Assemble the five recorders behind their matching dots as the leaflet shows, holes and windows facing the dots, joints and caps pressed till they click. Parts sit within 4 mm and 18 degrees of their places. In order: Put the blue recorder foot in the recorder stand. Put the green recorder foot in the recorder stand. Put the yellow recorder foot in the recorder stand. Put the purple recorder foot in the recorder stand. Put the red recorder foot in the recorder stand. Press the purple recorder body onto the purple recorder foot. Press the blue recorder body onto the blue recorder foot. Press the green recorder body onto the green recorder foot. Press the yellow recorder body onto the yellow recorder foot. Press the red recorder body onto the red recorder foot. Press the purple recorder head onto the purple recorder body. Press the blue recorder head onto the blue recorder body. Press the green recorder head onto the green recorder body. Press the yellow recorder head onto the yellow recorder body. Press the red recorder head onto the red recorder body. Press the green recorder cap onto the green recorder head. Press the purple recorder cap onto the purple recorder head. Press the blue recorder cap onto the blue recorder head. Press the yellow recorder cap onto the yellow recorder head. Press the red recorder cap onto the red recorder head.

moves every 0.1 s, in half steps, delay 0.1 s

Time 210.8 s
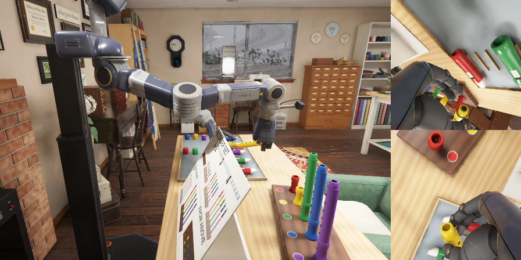C516 R573577474514566574481575436017t516529624i524560625m507562626r491541557l479540552e493527436 L541589504594527478535434567036t515479625i524428626m507428625r490459561l478460556e457552592

R533450421465500470500 L476502559481478529500r500500502
R534452420464500468500 L485502562480474534500r500500502l501500501
R531454420464500468500r500502499l500501499e488474470 L487504565480474534500r500500502l501500501
R531454420464500468500e485472470 L490502565480476531500r500500502
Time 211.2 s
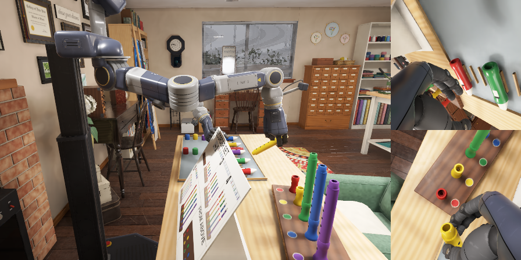C516 R581568456530578555496558419017t515529624i523560625m507561625r490541557l478541552e491521429 L535591517589545488535451580036t515479625i524428626m507428625r490459563l478460558e449555600

R530454419464502468500e486480474 L493502565481476532500l500501501
R531460417464502468500e488486479 L493502565480474534500r500501501
R531470417465500470500e486492480 L493504565480474534500r500501501
R528488426468500472500e488500484 L496508565480476531500
